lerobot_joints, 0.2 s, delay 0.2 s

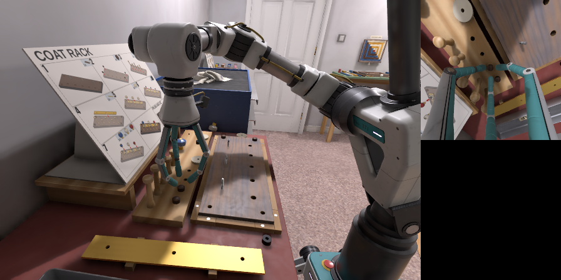R joints 139 14 -105 80 -63 87 129, 616 64 55, 0 0 -100, -38 92 0, 27, tips 0 -20 199, 18 10 199, -18 10 200. Torso joints 104. Base. Camera 551 505 362, 0 -91 -42, -100 -1 3
{"j1.pos": 138.7, "j2.pos": 13.9, "j3.pos": -105.5, "j4.pos": 79.5, "j5.pos": -63.1, "j6.pos": 87.2, "j7.pos": 129.0, "grip.pos": 16, "thumb_x.pos": 0.0, "thumb_y.pos": -19.9, "thumb_z.pos": 199.4, "index_x.pos": 17.5, "index_y.pos": 9.6, "index_z.pos": 199.5, "middle_x.pos": -17.6, "middle_y.pos": 9.7, "middle_z.pos": 199.9, "t1.pos": 103.7, "forward.pos": 0.0, "left.pos": 0.0, "turn_left.pos": 0.0}

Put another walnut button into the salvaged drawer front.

{"j1.pos": 138.0, "j2.pos": 14.1, "j3.pos": -105.8, "j4.pos": 80.0, "j5.pos": -63.7, "j6.pos": 86.4, "j7.pos": 129.2, "grip.pos": 16, "thumb_x.pos": 0.0, "thumb_y.pos": -19.8, "thumb_z.pos": 199.4, "index_x.pos": 17.4, "index_y.pos": 9.5, "index_z.pos": 199.5, "middle_x.pos": -17.5, "middle_y.pos": 9.8, "middle_z.pos": 200.2, "t1.pos": 103.6, "forward.pos": -0.3, "left.pos": 0.1, "turn_left.pos": 0.0}
